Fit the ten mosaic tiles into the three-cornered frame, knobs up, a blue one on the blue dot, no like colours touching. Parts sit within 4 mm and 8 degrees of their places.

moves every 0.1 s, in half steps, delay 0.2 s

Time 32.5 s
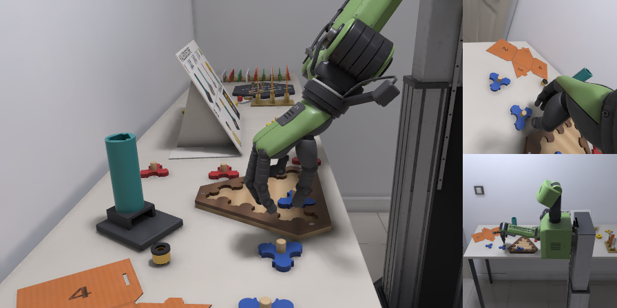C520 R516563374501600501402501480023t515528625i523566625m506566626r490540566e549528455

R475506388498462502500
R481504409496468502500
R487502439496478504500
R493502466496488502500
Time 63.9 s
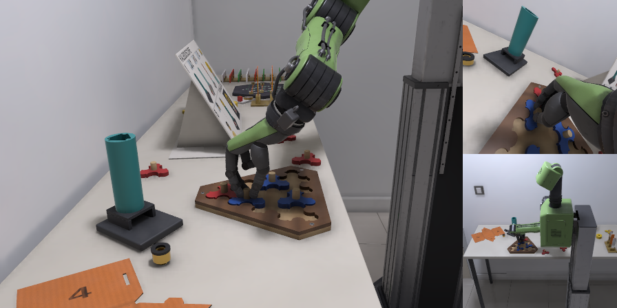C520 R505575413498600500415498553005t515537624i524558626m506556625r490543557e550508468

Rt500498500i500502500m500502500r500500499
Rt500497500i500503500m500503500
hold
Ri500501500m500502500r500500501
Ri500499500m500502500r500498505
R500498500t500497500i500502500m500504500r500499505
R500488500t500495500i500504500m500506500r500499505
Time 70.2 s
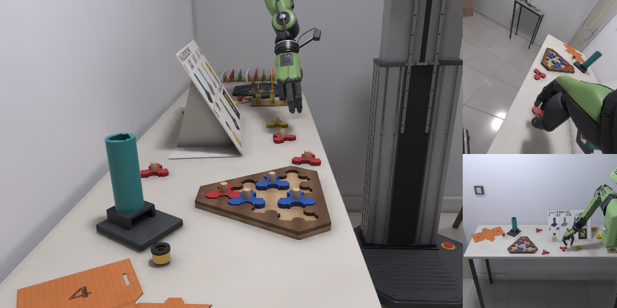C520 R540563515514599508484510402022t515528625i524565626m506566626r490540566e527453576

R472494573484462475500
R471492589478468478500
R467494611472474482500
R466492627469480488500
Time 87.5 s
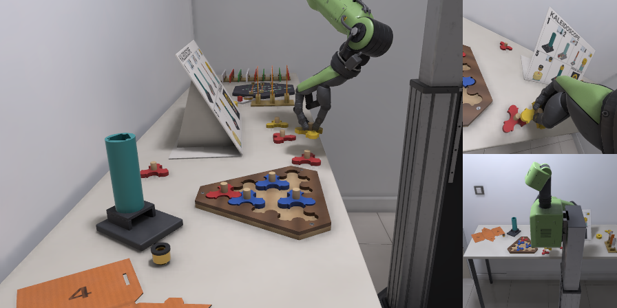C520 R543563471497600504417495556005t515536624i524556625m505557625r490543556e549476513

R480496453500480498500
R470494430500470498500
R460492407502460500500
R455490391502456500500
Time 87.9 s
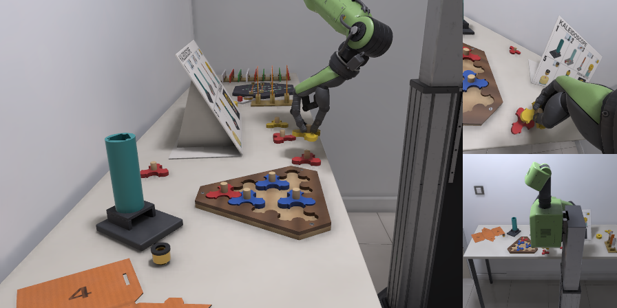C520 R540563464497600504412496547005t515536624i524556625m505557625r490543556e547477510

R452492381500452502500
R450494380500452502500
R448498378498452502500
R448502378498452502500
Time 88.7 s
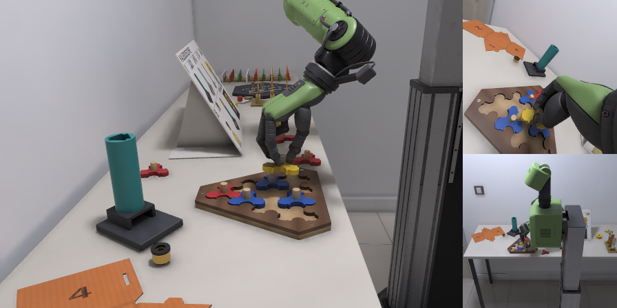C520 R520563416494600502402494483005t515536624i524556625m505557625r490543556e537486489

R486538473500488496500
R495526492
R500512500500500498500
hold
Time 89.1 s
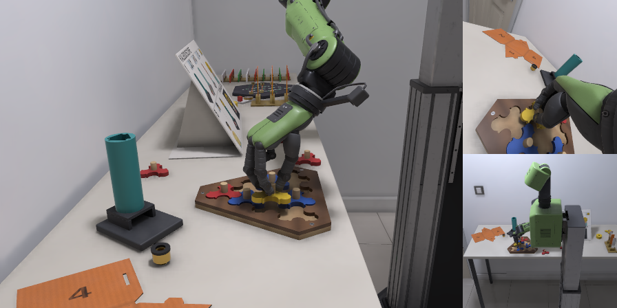C520 R515570405496600500405496469005t515536624i524556625m505557625r490543556e540494482

hold
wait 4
R500500504
hold
hold
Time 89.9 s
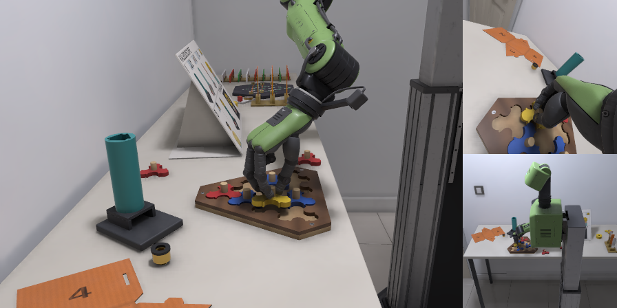C520 R515571405496600500405497469005t515536624i524556625m505557625r490543556e541495482

hold
R502502500
R502504502502498500500
R502508502
R502510500
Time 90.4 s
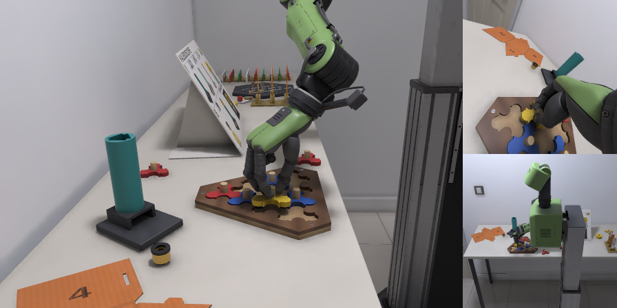C520 R515571405497600500405497469005t515536624i524556625m505557625r490543556e541495482

R500508500500500498500
R500506500
R500506502500502500500
R500506500
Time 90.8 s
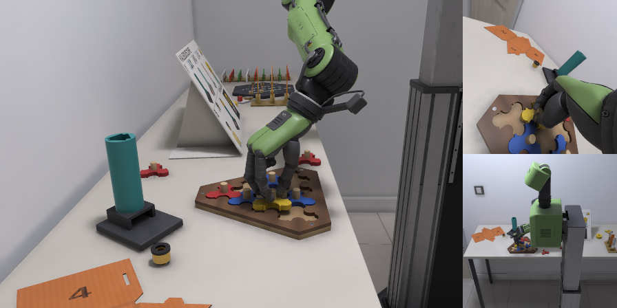C520 R515573406497600501405498468005t515536624i524556625m505557625r490543556e542496482

R498506500500502500500
R500506500
R500506500
R500504500500500500500
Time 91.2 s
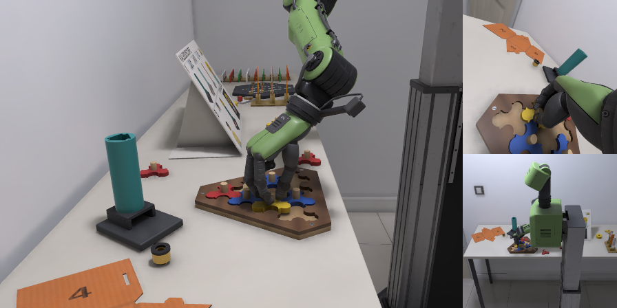C520 R515574406498600501405498469005t515536624i524556625m505557625r490543556e543497482

hold
hold
hold
Rt501505499i499498500m501497499
Rt500503499i499499500m501498499r500499501
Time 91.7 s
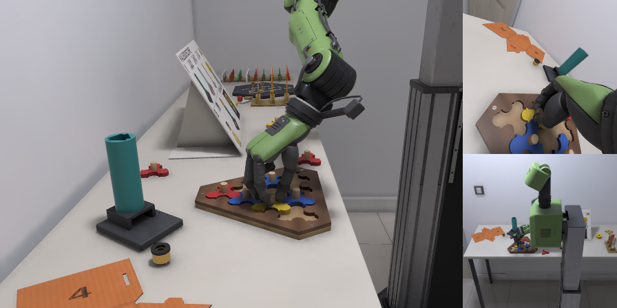C520 R515575406498600501405499469005t515536624i524556625m505557625r490543556e543497482

Rt500501500i500499500m500499500r500500501
Rt500499500i500500499m499501500r500501500
Rt500498500i500502500m499502500r500501499
Ri500502500
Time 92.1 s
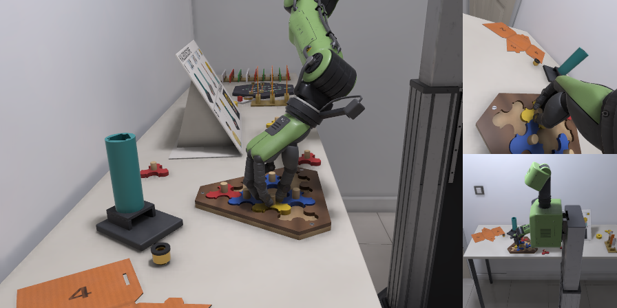C520 R515575406498600501405499469007t515535624i524556625m506557625r490543557e543497482

hold
R500498500t500497500i500503500m500503500
R500488500t500495500i500506500m500506500r500498504
R500476502498502504500t500495500i500506500m501506500r500499505
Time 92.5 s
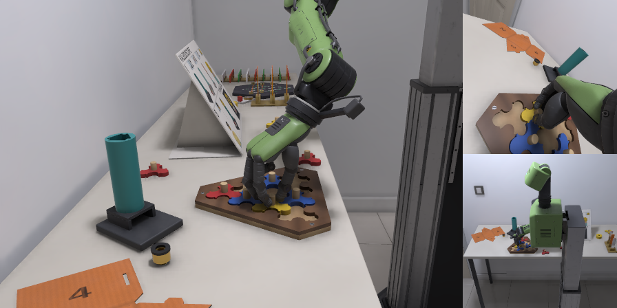C520 R515575406498600501405499469010t515534624i524558625m505559625r490544556e543497482

R505458512498506506500i500505500r500499505
R514446525498510506500r500499505
R527454558500522504500r500499504
R539472589500534500500t500499500r500498504
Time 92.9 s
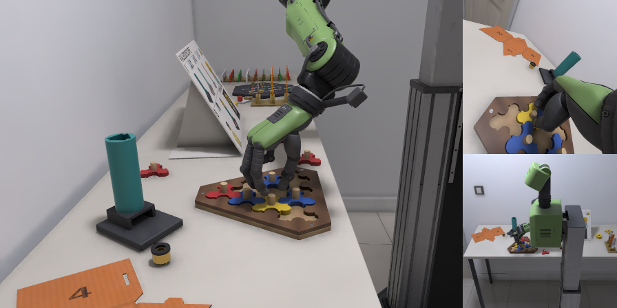C520 R516569407495600500404496472021t515529624i524565625m506565625r490542561e540494483

R547486609500542498500
R551492614498546496500
R552498618498548496500
R552502620498550496500
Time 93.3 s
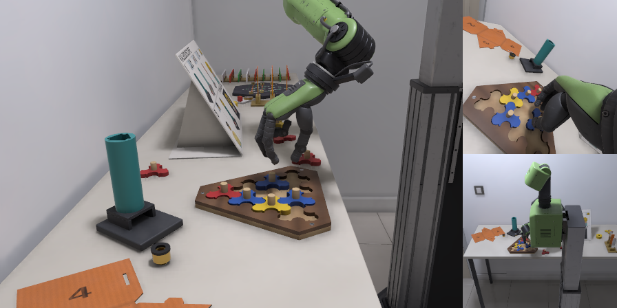C520 R524563425495600501400495496023t515528624i524566625m506566625r490540566e536484490

R552506620498550496500
R551508616498548498500
R544506599498542498500
R536506577498534500500
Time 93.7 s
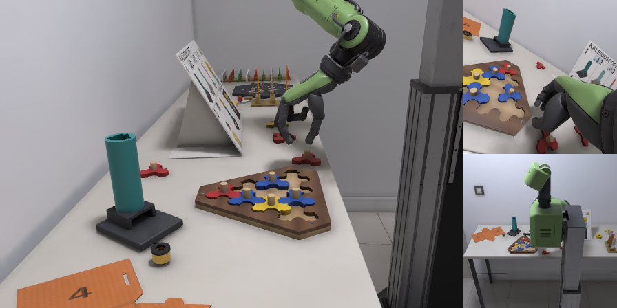C520 R534563450498600499405498530023t515528624i524566625m506566625r490540566e540478501

R524506550500522500500
R514504527500512500500
R507502509
hold
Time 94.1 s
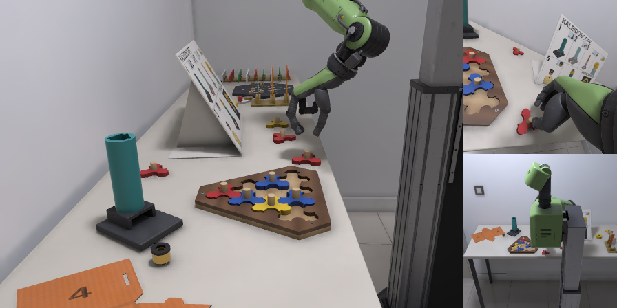C520 R540564464498600498413499550023t515528624i524566625m506566625r490540566e545475510

R502500500502500500500
hold
hold
R500500500
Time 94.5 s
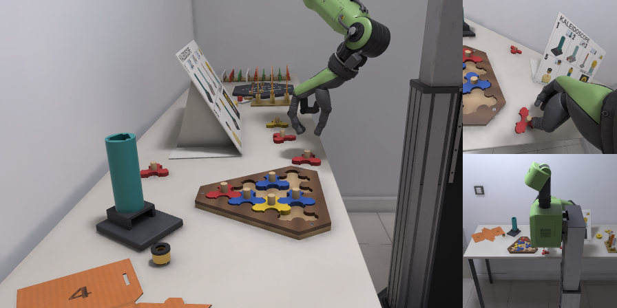C520 R541564465498600499414499551023t515528624i524566625m506566625r490540566e546476510

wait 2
R500512500500502500500t500501500
R498526500500504498500t501506499i499498500m500498499r500501499
R498540500500506498500t500501500i499500500m500499500r500501500
R500548498500508496500t500504499i500498499m500498499r500500499
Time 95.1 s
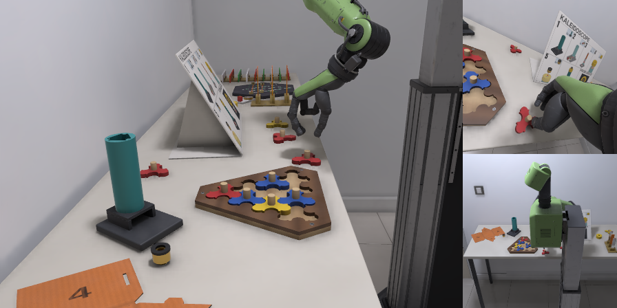C520 R541565465498600499415499552022t515528624i524566625m506566625r490540566e547476511

R500546498500508496500t500500501i501498501m500498501r500500501
R500536500502506498500t500501500i500499500m500499500
R500522500502504500500t501505499i500497500m500498500r500500498
R500512500500502500500t500499500i500499500m500499500r500500501
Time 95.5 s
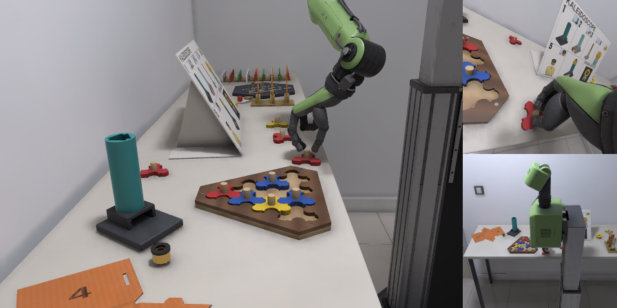C520 R541575465501600499417501556017t515531624i524564625m506563625r490540566e553484510

R500506500r500500501
Rt499497501
hold
Rt500503500i500495500m500496500
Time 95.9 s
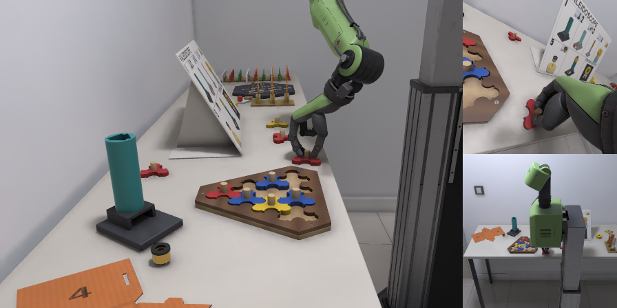C520 R541577465501600500418501558016t515531624i524562626m506562625r490540566e555486510

Rt500505500i500494500m500495500
Rt500505500i500494500m500495500
Rt500504500i500494500m500495500
Rt500499500i500494500m500498500
Rt500503499i499498499m500499499r500500499
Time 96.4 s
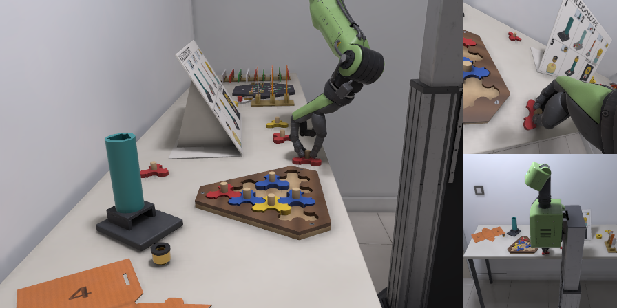C520 R541577464501600499418501558008t515534624i524558626m506558625r490540566e555486510

Rt501509497i499497498m500498498r500500497
Ri499499498
Rt501506498m500498499r500500497
R500494500r500500497
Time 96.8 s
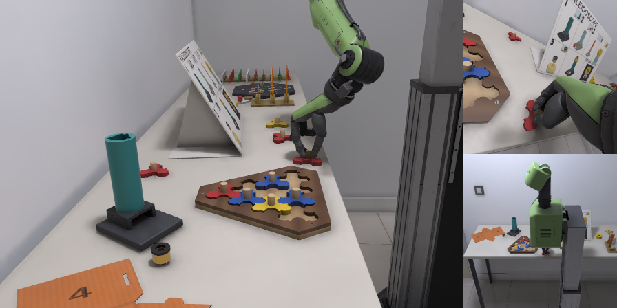C520 R541577465501600499418501558006t515535624i524555626m506557625r490540565e555486510

R500486500500498502500t501504499r500500497
R498474500500496502500r500500497
R498464500500494504500
R500454500498492504500t501505499r500501498
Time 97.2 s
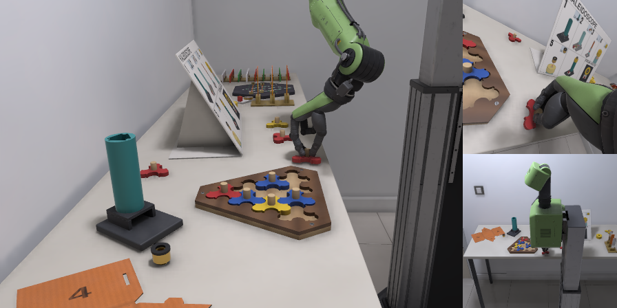C520 R541576464501600499418501557006t515536624i524556625m506557625r490541561e554486510

R504450500498490502500
R504460500500492502500r500501499
R502474500500496502500
R502488500500498500500
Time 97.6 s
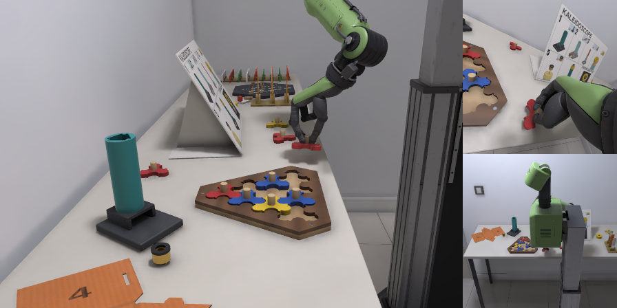C520 R540567464498600499415499553006t515535624i524556625m506557625r490541559e548478511

hold
hold
hold
R497498488500498502500
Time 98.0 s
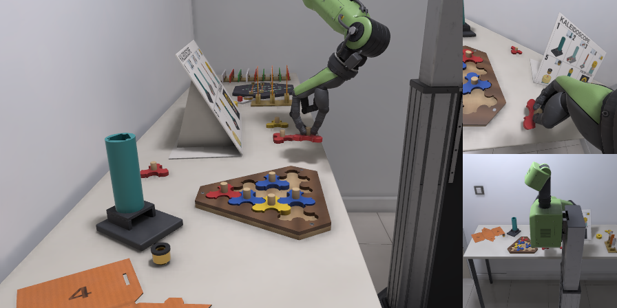C520 R541564465498600499414499551006t515536624i524556625m506557625r490542559e546475510

R494496474
R490494451500494504500
R484492429500492504500
R478492405502490506500
R475490392502490504500
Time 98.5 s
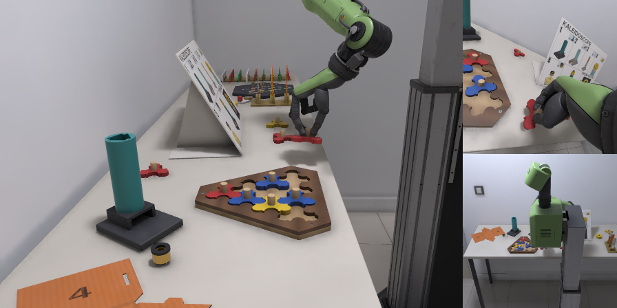C520 R540563459496600499413497549006t515536624i524556625m506557625r490542558e546479508

R472492380502490502500
R470494376502490500500
R470498374502490498500
R468502374504492494500t500506498i499497499m500497499
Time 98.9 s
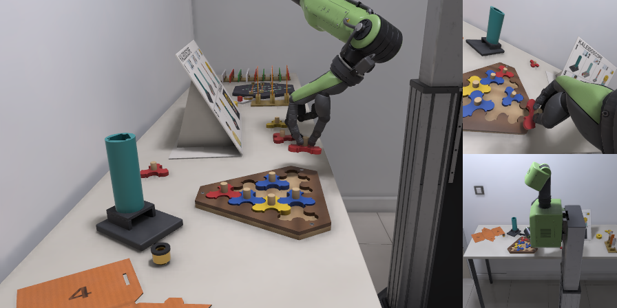C520 R534561438494600500410494542006t515536624i524556625m506557625r490542558e547492496

R468510374503494492500t500507498m500496499r500501499
R468516380503494488500
R477530408503496488500i499496499r500501498
R485542443501498488500m499496498
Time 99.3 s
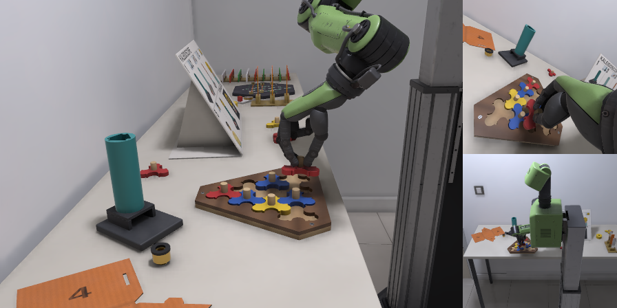C520 R528562412498600503407497537006t515536624i524556625m507557625r490542558e550506475

R494538476
R498524494498500496500
hold
R502504500498500500500
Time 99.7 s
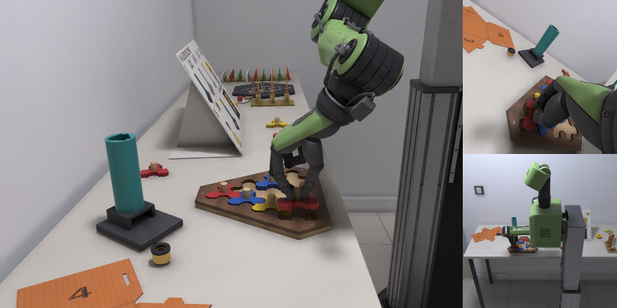C520 R525570398506600505407504535005t515536624i524556625m506557625r490543556e554511460

hold
R500500502
hold
hold
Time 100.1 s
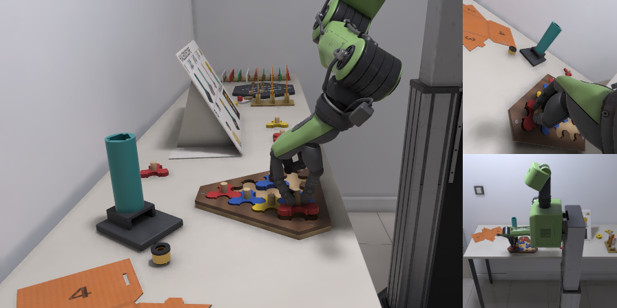C520 R525571398507600504407505536005t515536624i524556625m506557625r490543556e554511460

hold
R502500500496500500500
R502500502494500502500
R500504504
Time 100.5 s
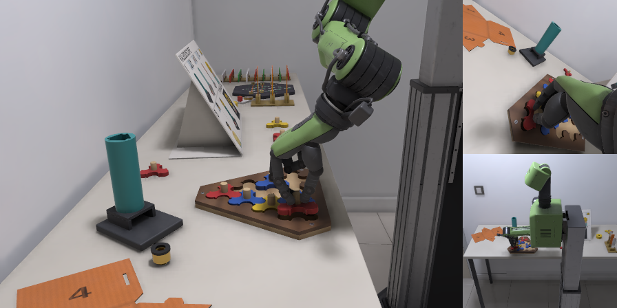C520 R525571398507600503407505536005t515536624i524556625m506557625r490543556e554511461

R500508502498500500500
R500510500
R500508498
R500506498500498500500
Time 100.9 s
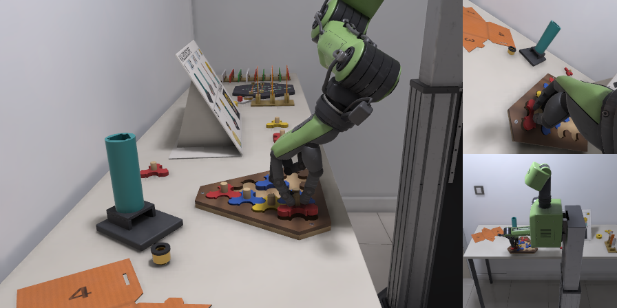C520 R525572398506600501407506535005t515536624i524556625m506557625r490543556e554511462

R500506500
R500508500
R500508500500500498500
hold
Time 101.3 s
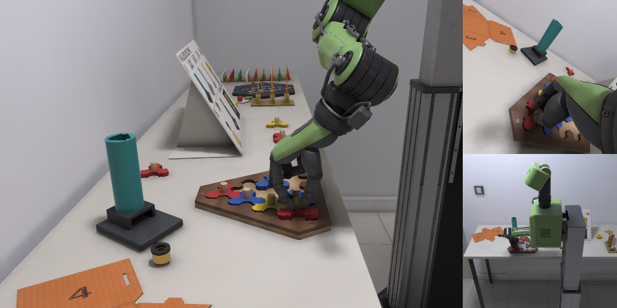C520 R524574398507600500406506535005t515536624i524556625m506557625r490543556e555511462

R500502500
hold
R500500500
hold
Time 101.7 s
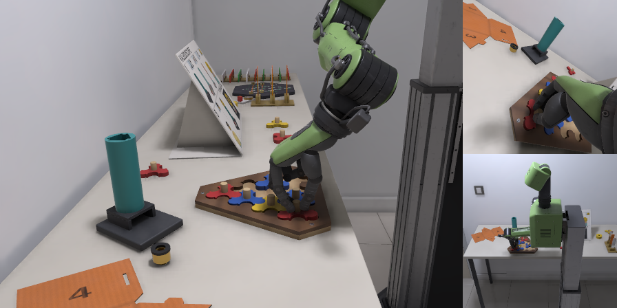C520 R525575398507600501406507534005t515536624i524556625m506557625r490543556e555512462

hold
Rt499505499i500498499m500498499
Rt499503499i500499499r500500501
Rt500501500i500499500m500499500r500500501
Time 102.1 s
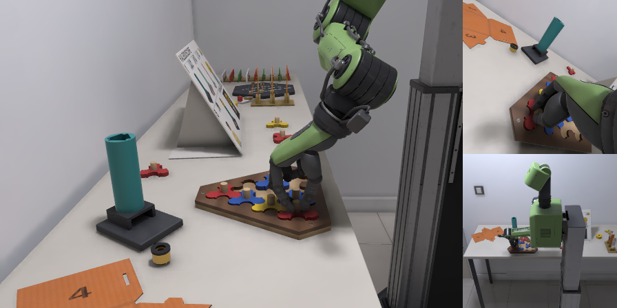C520 R525575398507600501406507535005t515536624i524556625m506557625r490543556e555512462

Rt500499500i500501500m500501500r500500499
Rt500498500i500502500m500502500r500500499
Rt500498500i500503500m500503500
hold
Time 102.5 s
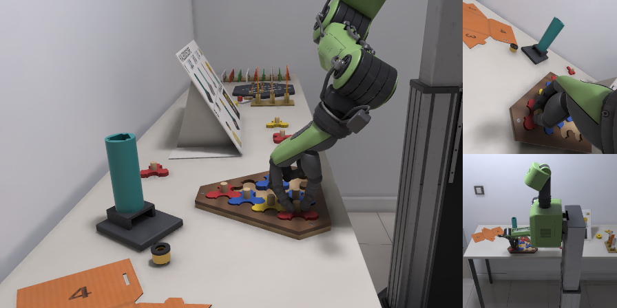C520 R525575398507600501406507535008t514534624i524556625m506558625r490543556e555512462

Rm500501500
Ri500502500r500499502
R500498500t501497500i500505500m500503500r500499505
R500488500500500502500t501495500i500507500m500506500r500499505
R500472500500500504500r500499506
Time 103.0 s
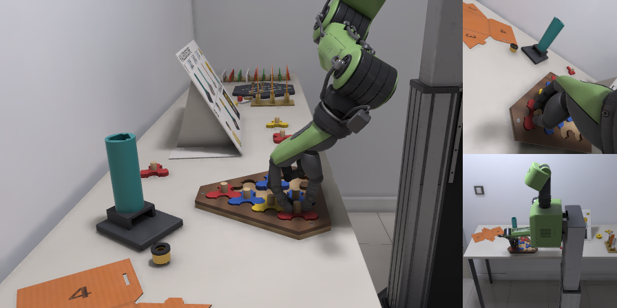C520 R525575398507600501406507535012t514533624i524559625m506560625r490543556e555512462

R502454504500508506500r500499505
R503446510501518508500t500499500r500499504
R503460518501534510500
R504480522499544510500
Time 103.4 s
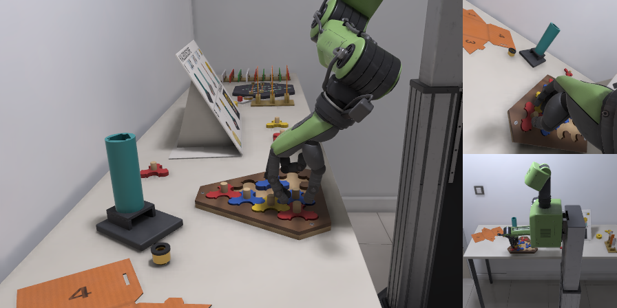C520 R524569398505600500407504536023t515528624i524566625m506566625r490541564e554511463

R504494520499538508500
R501498512500524504500
R500500506500510502500
hold
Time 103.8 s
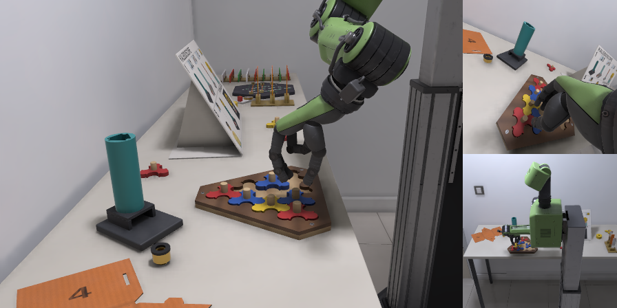C520 R525564402498600499419499559023t515528624i524566625m506566625r490540565e553511461

R500500502500500500500
hold
hold
B495500500
B486500500
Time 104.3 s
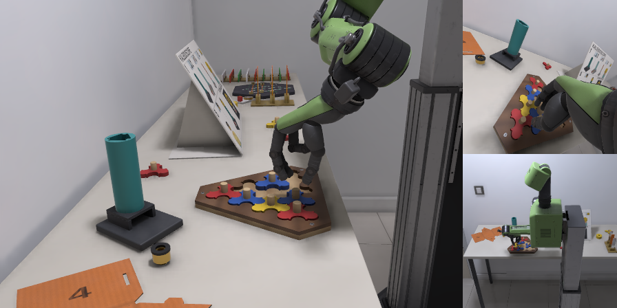C520 R525564403497600500422498563023t515528624i524566625m506566625r490540566e554511461

R502498502 B475500500
B466500500
B457500500
B449500500
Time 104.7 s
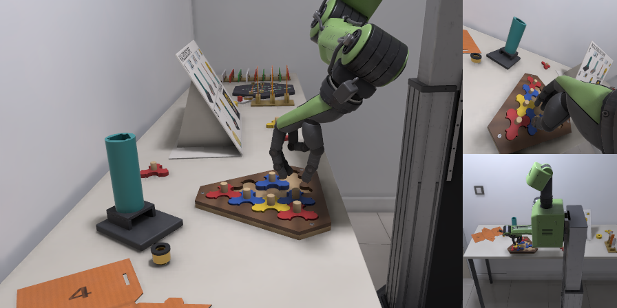C520 R525564407497600500422498563023t515528624i524566625m506566625r490540566e554511466

B442500501
B436500501
B432500501
B429500500
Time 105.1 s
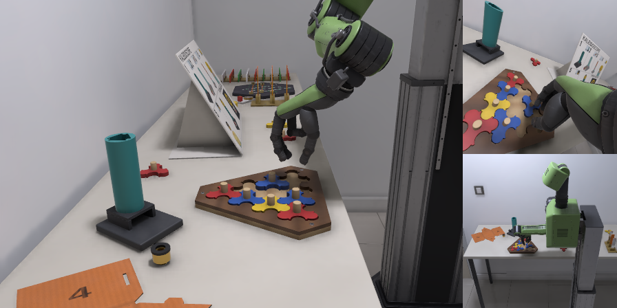C520 R528564428497600500422498562023t515528624i524566625m506566625r490540566e556511486

B429500500
B429500501
B431500501
B433500501
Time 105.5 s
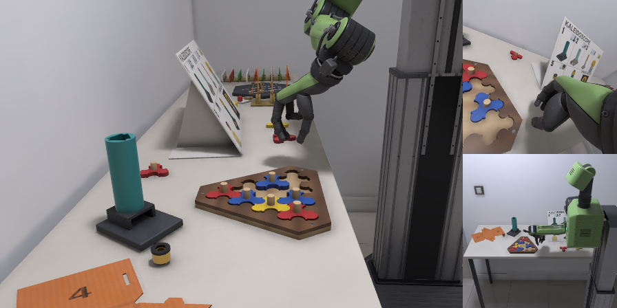C520 R531564457497600500422498562023t515528624i524566625m506566625r490540566e559511515

B439500500
B445500500
B452500500
B461500501
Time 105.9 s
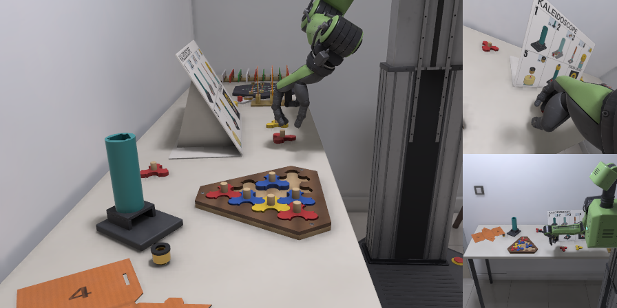C520 R533564485497600499422498562023t515528624i524566625m506566625r490540566e562511542

B470500501
B480500500
B490500500
hold
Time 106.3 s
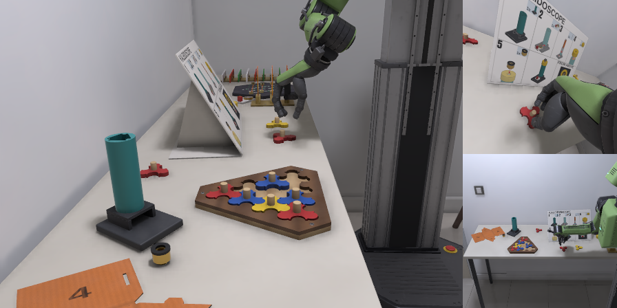C520 R535564502497600499422498562023t515528624i524566625m506566625r490540566e563511559

hold
hold
hold
hold
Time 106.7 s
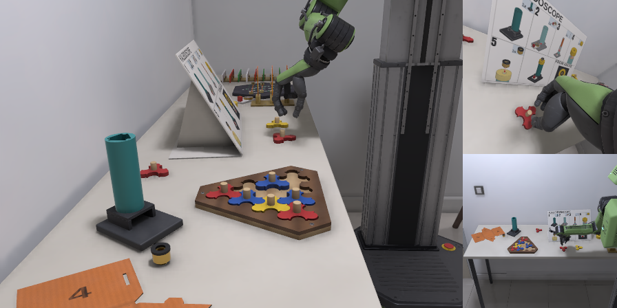C520 R535564504497600500422498562023t515528624i524566625m506566625r490540566e563511562

R496504502500502500500t500501500i500499500
R490514501502504500500t500506499i499497499m500498499r500500499
R484524501502508500500t500503500i500496500m501497500r500500501
R482532503502510500500t500503500i500498500m500498500r500499500
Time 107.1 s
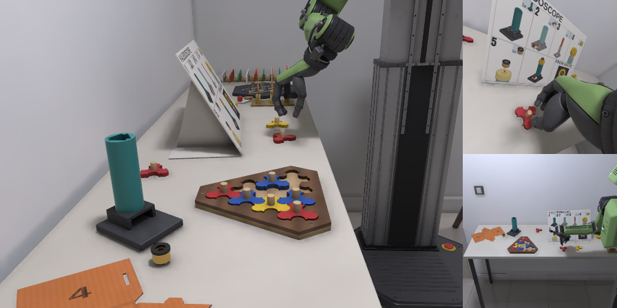C520 R535564504497600500422498562023t515528624i524566625m506566625r490540566e563511561

R486540505502508498500t500499500i500499500m500498500r500500501
R492542505500506496500t500503499i500499499
R498536502t500499500i500499500m500499500
R500526500498504498500
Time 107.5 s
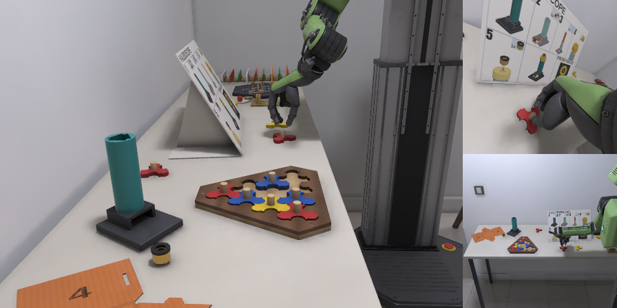C520 R532571505498600502426497567016t515532624i524563625m506563625r490540566e564512559

R500516500i500500501
R500510500
hold
hold
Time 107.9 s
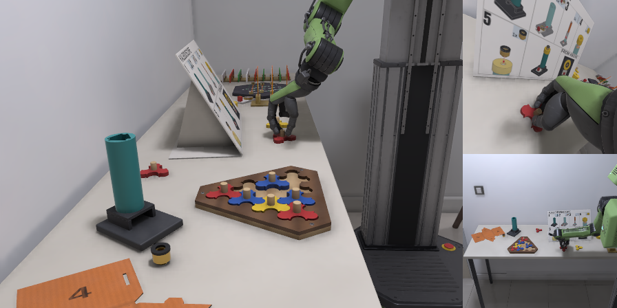C520 R531577505499600501427499569016t515531624i524562625m506563625r490540566e566513558

hold
Rt500504500i500494500m500495500
hold
Rt500504500i500493499m500495500
Rt500504500i500493499m500495500
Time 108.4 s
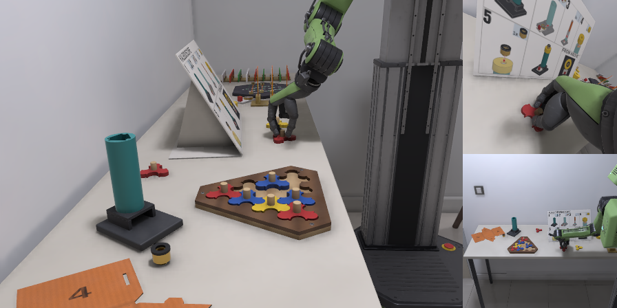C520 R531577505499600501427499569015t515531624i524561626m506562625r490540566e566513557

Rt500499500i500495500m500495500
Rt500502499i499499499m500499499
Rt501508497i499499498m500499498r500500498
Rt501511497i499499499m500499498r500500497
